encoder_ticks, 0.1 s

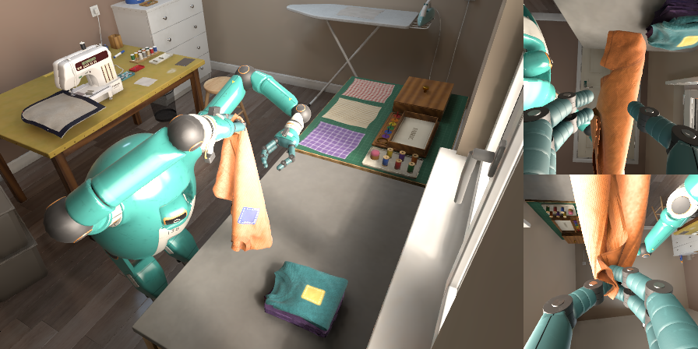R joints 157 68 -88 84 -8 65 46, 408 20 569, -15 89 -42, -99 -16 1, 0, tips 0 -6 146, 12 4 148, -12 5 147. L joints 68 117 -49 114 3 66 -6, 392 236 284, 0 -94 -34, 100 -1 1, 38, tips 0 28 146, 12 -27 147, -12 -27 147. Torso joints 391. Base. Camera 909 -656 1066, -42 66 -62, 86 50 -5
3835,2827,1048,3005,1957,2790,2570,0,0,-6,146,12,4,148,-12,5,147,2823,3382,1495,3347,2082,2797,1974,38,0,28,146,12,-27,147,-12,-27,147,391,0,0,2048

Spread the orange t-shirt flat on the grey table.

3836,2825,1048,3005,1957,2789,2572,0,0,18,132,12,-17,136,-12,-14,137,2823,3384,1493,3346,2084,2798,1971,38,0,28,146,12,-27,147,-12,-27,147,391,-3,26,2048
